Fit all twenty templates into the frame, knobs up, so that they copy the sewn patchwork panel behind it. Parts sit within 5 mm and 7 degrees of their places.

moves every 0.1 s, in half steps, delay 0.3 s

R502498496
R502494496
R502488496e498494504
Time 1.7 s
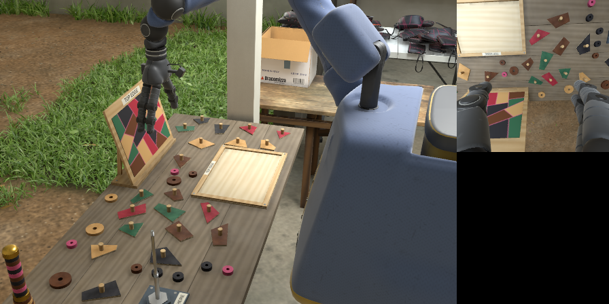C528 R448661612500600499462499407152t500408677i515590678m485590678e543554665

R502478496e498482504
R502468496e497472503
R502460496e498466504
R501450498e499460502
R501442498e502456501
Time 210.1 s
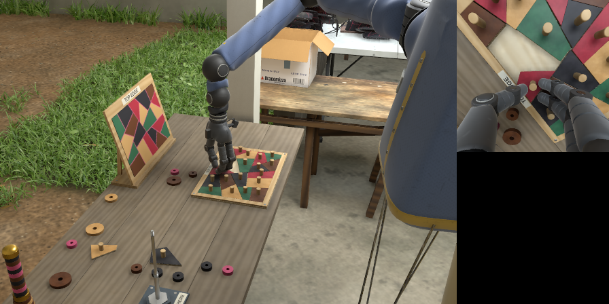C528 R491728652499600501558501418018t500479677i515520678m485520678e568585703

R489452478500494500500
R475460461501488498500
R458474435501480498500e433484468
R442488411500472500500e406486450
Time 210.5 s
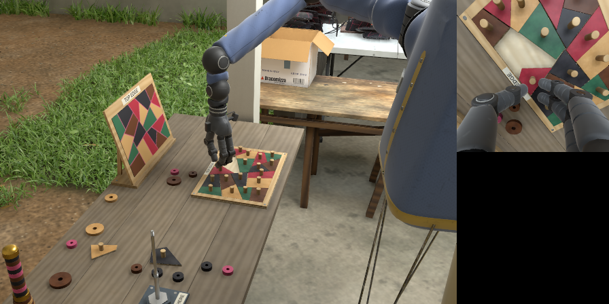C528 R491721651499600500558501419018t500479677i515520678m485520678e570583703

R431496396500466500500e396492442
R428496392500464500500e395496435
R427496390500464500500
R427496388500464500500
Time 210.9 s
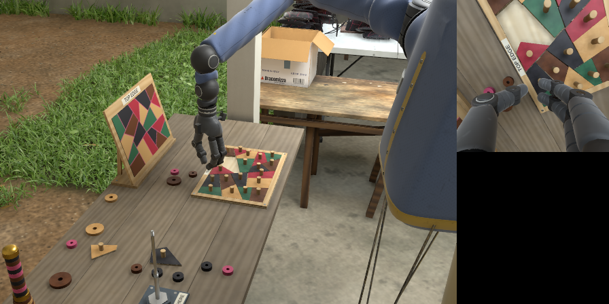C528 R481717637499600500571501430018t500479677i515520678m485520678e558579697

R427494388500464500500
R427496388499464502500e408500414
R426496387501462503500e409498406
R425496389501462503500e413500401
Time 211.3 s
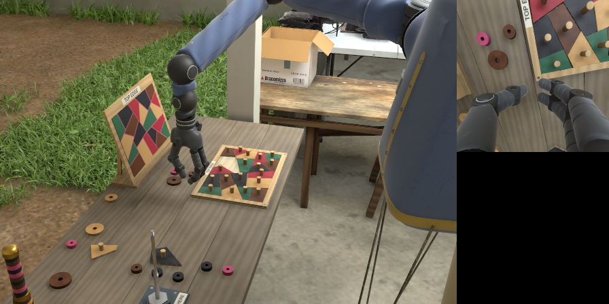C528 R465717614500600500587500450018t500479677i515520678m485520678e535579682

R427496388500464500500e421504402
R427494390499464502500e427506398
R427498388499464502500e433506396
R425494389499464502500e435504386
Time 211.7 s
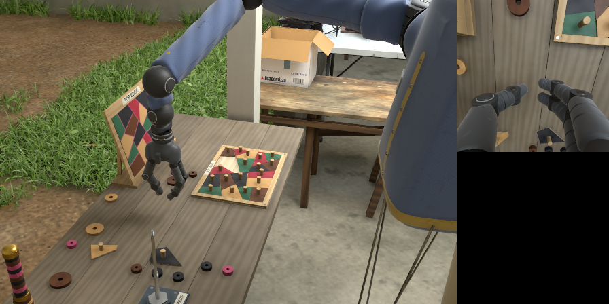C528 R449717591500600500597500476018t500479677i515520678m485520678e516578662

R425494389499464502500e439506382
R427496388501464503500e444508379
R429496390501464503500e450508375
R431496394501466503500
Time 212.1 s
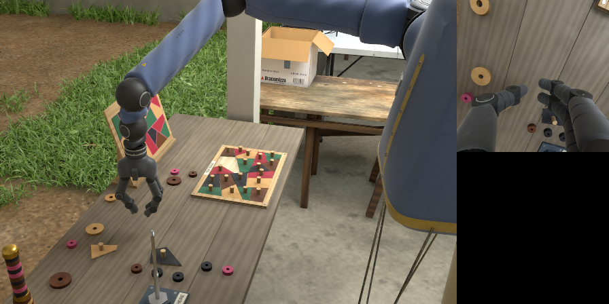C528 R433717568500600499600500502018t500479677i515520678m485520678e501578639

R440494410499472502500
R456494430499478502500
R474498459499486502500
R487498479501492503500
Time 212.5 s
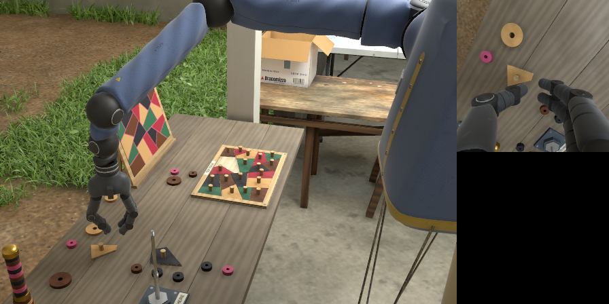C528 R418717545500600500596500527018t500479677i515520678m485520678e491579613

R496498494
hold
hold
hold
